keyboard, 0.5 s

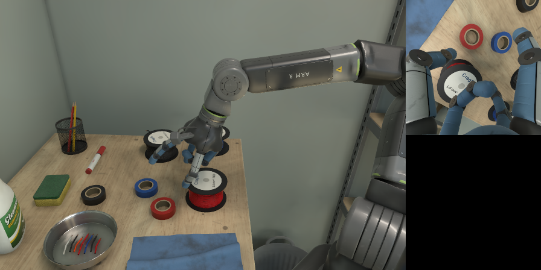R -36 451 606, -37 93 1, -1 -1 100, 78, tips 0 -47 147, 86 0 147, 0 47 147, 21 0 95. Camera 561, 0 50 86, 100 -1 0

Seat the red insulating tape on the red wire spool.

> a41 f46 s19 e6 j4 x1
